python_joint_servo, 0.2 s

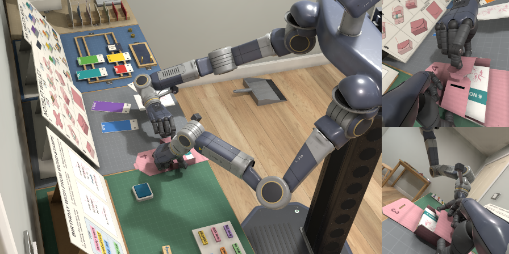R joints 22 59 -61 25 124 -98 -110, 532 -93 838, -15 61 -78, -20 75 63, 34, tips 16 14 109, 15 81 110, 6 43 75, -10 40 66, -21 39 60. L joints 19 53 -68 73 50 -67 16, 538 -4 804, -23 -7 -97, -83 53 16, 32, tips 16 -15 108, 16 -79 109, 6 -43 75, -10 -40 66, -21 -39 60. Torso joints 545. Base. Camera 744 1200 2055, -16 -73 -66, -98 17 5
right.servo_j([0.381, 1.032, -1.064, 0.435, 2.169, -1.718, -1.922])
right.gripper.move(0.034)
right.move_thumb(0.016, 0.014, 0.109)
right.move_index(0.015, 0.081, 0.110)
right.move_middle(0.006, 0.043, 0.075)
right.move_ring(-0.010, 0.040, 0.066)
right.move_little(-0.021, 0.039, 0.060)
left.servo_j([0.324, 0.916, -1.189, 1.274, 0.878, -1.167, 0.279])
left.gripper.move(0.032)
left.move_thumb(0.016, -0.015, 0.108)
left.move_index(0.016, -0.079, 0.109)
left.move_middle(0.006, -0.043, 0.075)
left.move_ring(-0.010, -0.040, 0.066)
left.move_little(-0.021, -0.039, 0.060)
torso.move(0.545)
base.move(0.000, 0.000, 0.000)

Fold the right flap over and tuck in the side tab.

right.servo_j([0.375, 1.034, -1.062, 0.428, 2.169, -1.718, -1.923])
right.gripper.move(0.033)
right.move_thumb(0.015, 0.014, 0.109)
right.move_index(0.015, 0.080, 0.110)
right.move_middle(0.006, 0.043, 0.074)
left.servo_j([0.317, 0.915, -1.193, 1.258, 0.882, -1.169, 0.276])
left.gripper.move(0.034)
left.move_index(0.014, -0.084, 0.112)
left.move_ring(-0.010, -0.041, 0.066)
left.move_little(-0.021, -0.039, 0.059)
